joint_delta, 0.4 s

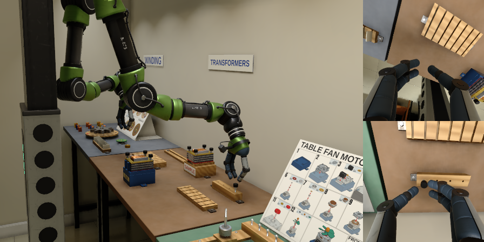R joints 7 10 74 -37 -77 -98, 527 -332 914, -1 4 -100, -13 99 5, 19, tips 0 -19 145, 12 17 147, -12 18 146. L joints 38 -17 117 39 -111 84, 305 320 1001, -5 -1 -100, 35 -94 -1, 17, tips 0 17 146, 12 -16 147, -12 -16 147. Torso joints 833. Base. Camera -216 -1375 1340, 43 88 -17, 90 -44 2

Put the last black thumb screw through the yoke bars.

R500502488498508507501t500500500i500501500m500499500 L500500500500500500501t500500500i500500500m500500500
